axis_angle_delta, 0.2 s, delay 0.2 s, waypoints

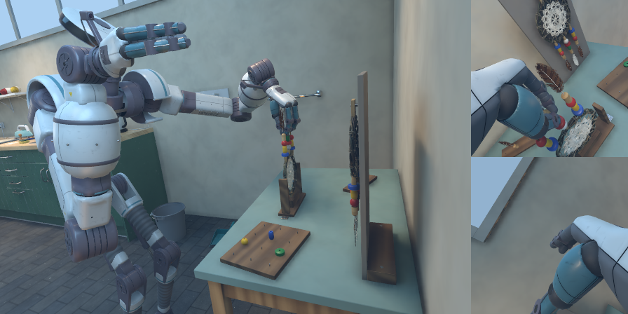R 738 -226 596, 73 68 3, 68 -72 -9, 119, tips 21 -14 152, 30 130 154, 6 130 155. L 687 303 301, 1 0 -100, -96 26 -1, 0, tips 28 -49 152, 31 -69 154, 6 -57 150. Base. Camera 1161 -660 501, -58 77 -25, 81 57 -13

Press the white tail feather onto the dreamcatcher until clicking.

right position: 0.1 0.1 -0.1; thumb: 0.0 0.0 0.0; index: 0.0 0.0 0.0; middle: 0.0 0.0 0.0
left position: 0.2 0.1 0.4; rotation: -1.00 0.08 0.03 0.1; thumb: -0.4 -1.6 -0.6; index: -0.1 1.7 -0.7; middle: 0.0 -0.2 0.1
base: 0.0 0.0 0.0
